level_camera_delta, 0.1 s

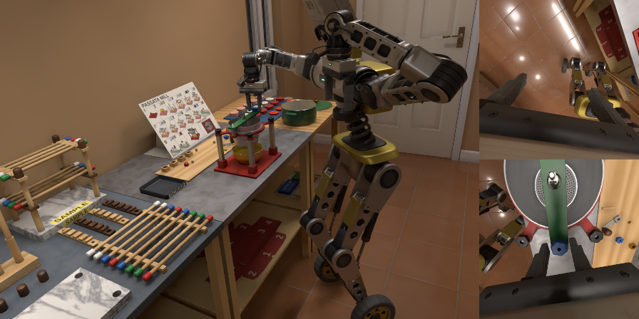R 18 484 1543, 0 100 0, -93 0 37, 36. L 249 319 1008, 0 100 0, -21 0 98, 110. Base. Camera 709, -4 43 90, 100 10 0

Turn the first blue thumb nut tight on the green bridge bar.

R500500500500446500500 L500500500 B500500500
